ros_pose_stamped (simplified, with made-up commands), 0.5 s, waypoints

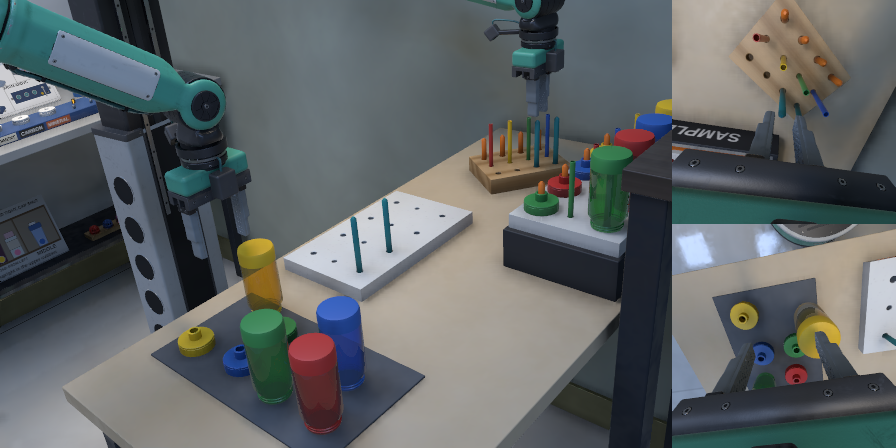R 414 -269 154, 1 0 -100, 8 100 0, 70. L 595 401 155, 1 0 -100, 9 100 0, 22. Base. Camera 1153 -837 626, -60 66 -46, 78 62 -11
right_pose: {position: {x: 0.4139, y: -0.2688, z: 0.1540}, orientation: {x: 0.041, y: 0.999, z: -0.001, w: 0.003}}
right_gripper: {position: 0.0700}
left_pose: {position: {x: 0.5952, y: 0.4005, z: 0.1548}, orientation: {x: 0.043, y: 0.999, z: 0.000, w: 0.003}}
left_gripper: {position: 0.0220}
base: {forward: 0.0000, left: 0.0000, turn_left: 0.000}

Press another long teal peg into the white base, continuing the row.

right_pose: {position: {x: 0.4138, y: -0.2690, z: 0.1540}, orientation: {x: 0.041, y: 0.999, z: 0.000, w: 0.003}}
left_pose: {position: {x: 0.5965, y: 0.3982, z: 0.1292}, orientation: {x: 0.043, y: 0.999, z: 0.001, w: 0.003}}
base: {forward: 0.0000, left: -0.0001, turn_left: 0.000}
